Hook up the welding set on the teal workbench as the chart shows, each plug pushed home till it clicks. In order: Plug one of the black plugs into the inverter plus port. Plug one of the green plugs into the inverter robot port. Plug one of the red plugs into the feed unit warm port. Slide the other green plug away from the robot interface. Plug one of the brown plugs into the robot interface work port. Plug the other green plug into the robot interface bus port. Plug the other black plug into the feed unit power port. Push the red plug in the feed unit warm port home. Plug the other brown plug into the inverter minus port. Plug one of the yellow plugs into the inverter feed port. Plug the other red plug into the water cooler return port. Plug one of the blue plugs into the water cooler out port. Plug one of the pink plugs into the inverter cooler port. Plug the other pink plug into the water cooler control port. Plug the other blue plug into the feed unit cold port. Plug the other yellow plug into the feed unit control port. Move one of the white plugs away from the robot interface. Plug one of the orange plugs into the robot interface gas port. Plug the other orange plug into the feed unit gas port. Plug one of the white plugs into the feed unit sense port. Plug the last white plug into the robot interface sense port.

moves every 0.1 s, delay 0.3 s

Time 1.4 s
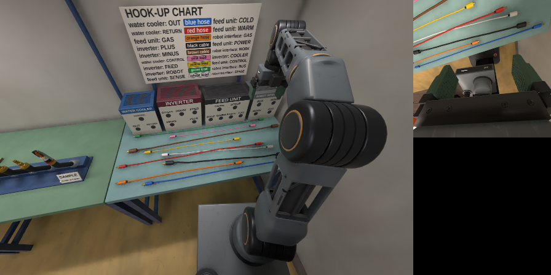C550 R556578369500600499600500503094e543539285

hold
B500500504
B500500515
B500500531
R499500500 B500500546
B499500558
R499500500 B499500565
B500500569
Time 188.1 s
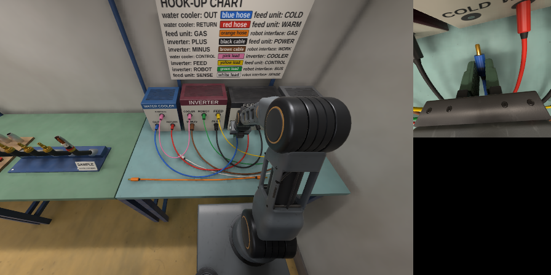C550 R539644379500592539600500500014e540542294

hold
R502498506
R504496512
R503498512
R501501509
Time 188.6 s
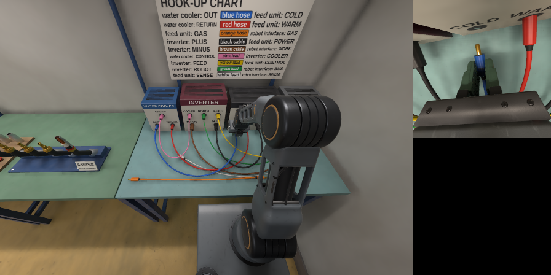C550 R539644381499592539600500502014e539543296

R500501508
R500501508
R500500510
R500499512
R500499514
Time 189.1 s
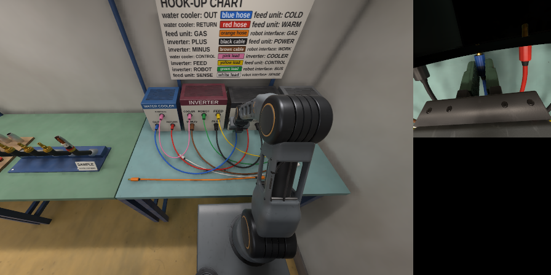C550 R540644387499592539600500502014e540545300

R500499515
R500499514
hold
hold
R500500504
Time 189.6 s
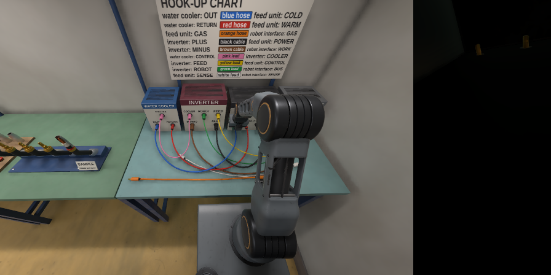C550 R540644391499593537600500502014e540547304

R501500498503500500514
R501500497
R501499497
hold
R500498499
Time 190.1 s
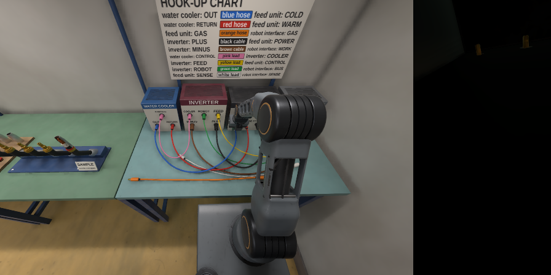C550 R540644390499592538600500502015e540547303

R500489496500501500500
R502479492500503500491
R509481486499509500500
R515490481498515500500
R518495479498518500500
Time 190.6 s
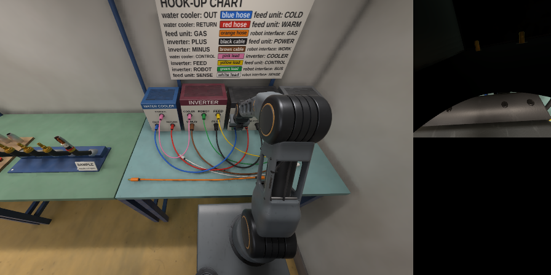C550 R540640388500592539600500500028e540546300

R518497479498519501500
R518498480498519501500
R517498480498518500500
R517498479498518500500
R518499479498518501500
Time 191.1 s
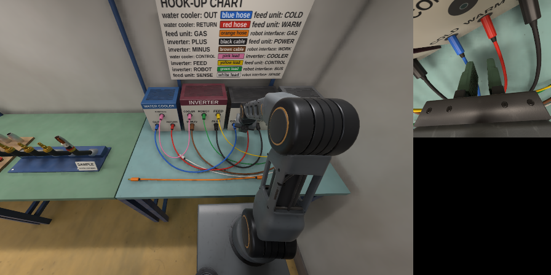C550 R549636378510593534596501471019e541541291

R518500480498518501500
R517501479498518501500
R517501479499518501500
R517501479499519501500
R517501480499519501500
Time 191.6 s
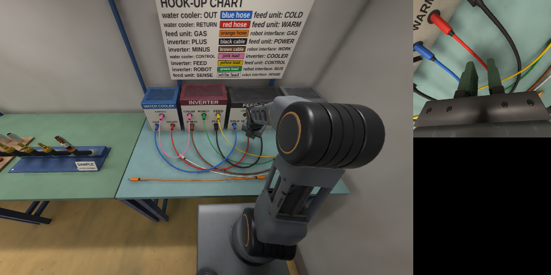C550 R558635366519595526580500440019e542539285

R516502480498518502500
R517503480498518502500
R516504482499518502500
R516505484499518501500
R516505486499518501500
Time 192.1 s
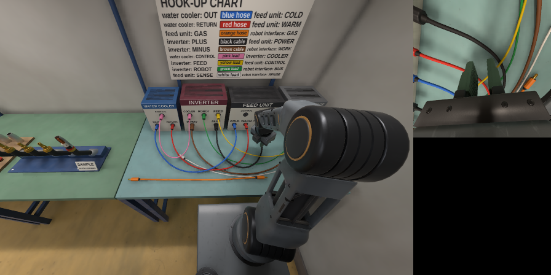C550 R567636355524596516554500416019e543538280

R516506489499518502500
R516506492499517502500
R513505495500514501500
R509503497500511501500
R505501499
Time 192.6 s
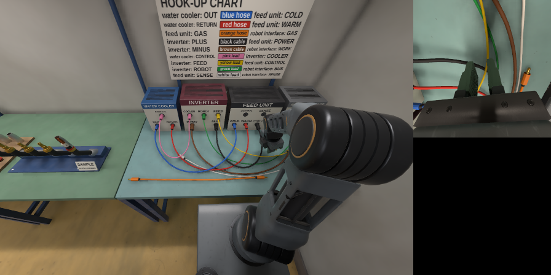C550 R576639347525597506522500402019e545538280

hold
hold
R500512499500503500500
R500523498500505500500
R500523499500503500500
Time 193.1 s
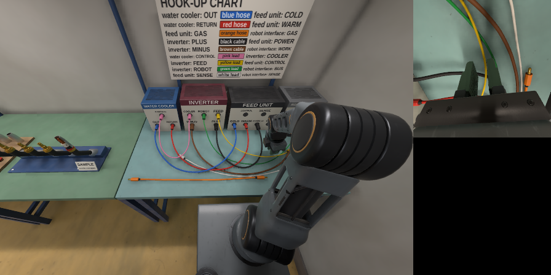C550 R580640346524597502509500400019e547538282

R500518499500502500500
R500516500
R500515500
R500508500
R500502500
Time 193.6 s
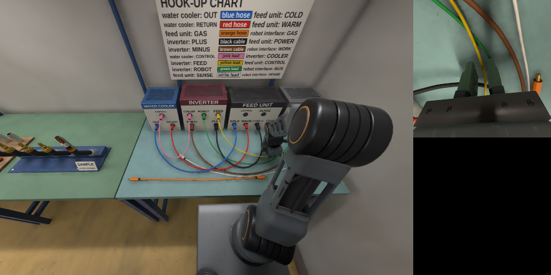C550 R580650346524597501503500400019e549540288

hold
R500500500500500500481
hold
hold
hold
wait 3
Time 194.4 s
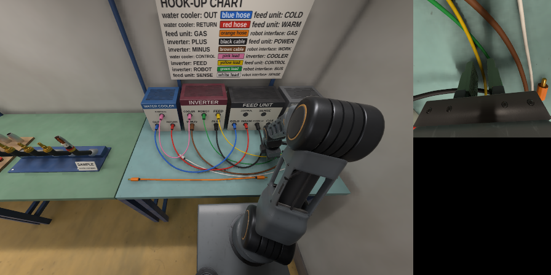C550 R580653346524597501504500400018e549542291

hold
hold
hold
R492490499
R485480498500501500500
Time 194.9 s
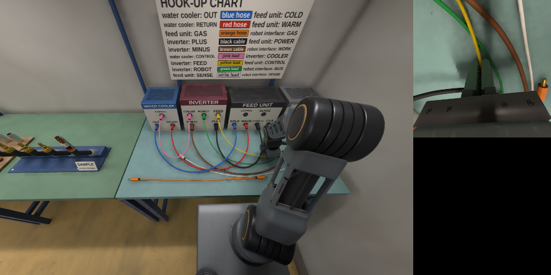C550 R580653346524597501504500400004e549542291

R482471495500502500500
R484465492500504500500
R491460490500505500500
R499458488500505500500
R504458486499506501500
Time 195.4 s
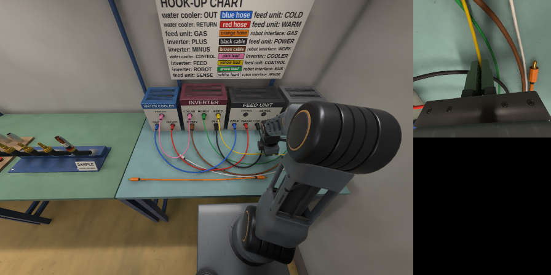C550 R574643344524597501501500400004e546539284

R504459484499508501500
R504461481500510500500
R505465477500512500500
R506478475499512500500
R506492478499510500500
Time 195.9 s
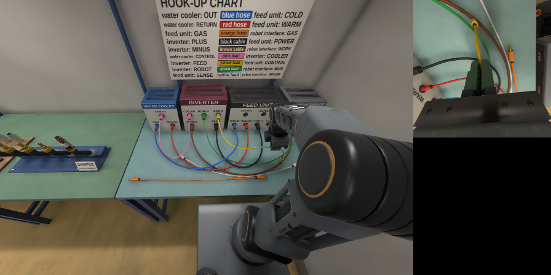C550 R574620337524597498489500401004e541535266

R504499487
hold
R500500500
hold
hold
